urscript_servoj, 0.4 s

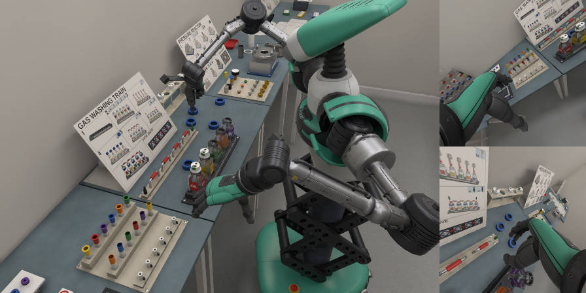R joints 131 32 -129 99 92 -97 137, 509 -227 182, -3 0 -100, 14 -99 0, 41, tips 15 19 124, 24 75 125, 6 75 126, -10 40 66, -21 39 59. L joints 110 107 -75 116 105 -79 -8, 378 433 298, -1 0 -100, -94 34 1, 96, tips 15 12 123, 21 -106 124, 4 -106 125, -13 -107 122, -28 -104 102. Torso joints 236. Base. Camera 376 967 908, 2 -79 -62, -100 -1 -2
servoj([2.2946, 0.5596, -2.2434, 1.7354, 1.6061, -1.6900, 2.3920]) # right
rq_move(145) # right
set_thumb([0.015, 0.019, 0.124]) # right
set_index([0.024, 0.075, 0.125]) # right
set_middle([0.006, 0.075, 0.126]) # right
set_ring([-0.010, 0.040, 0.066]) # right
set_little([-0.021, 0.039, 0.059]) # right
servoj([1.9122, 1.8643, -1.3077, 2.0235, 1.8297, -1.3797, -0.1436]) # left
rq_move(0) # left
set_thumb([0.015, 0.012, 0.123]) # left
set_index([0.021, -0.106, 0.124]) # left
set_middle([0.004, -0.106, 0.125]) # left
set_ring([-0.013, -0.107, 0.122]) # left
set_little([-0.028, -0.104, 0.102]) # left
set_torso([0.236])
set_base([0.000, 0.000, 0.0000])

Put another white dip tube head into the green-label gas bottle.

servoj([2.2601, 0.8803, -2.2264, 1.7652, 1.2942, -1.6012, 2.0269]) # right
rq_move(144) # right
set_ring([-0.010, 0.040, 0.065]) # right
servoj([1.9110, 1.8637, -1.3092, 2.0236, 1.8281, -1.3781, -0.1438]) # left
set_base([0.000, 0.000, -0.0001])
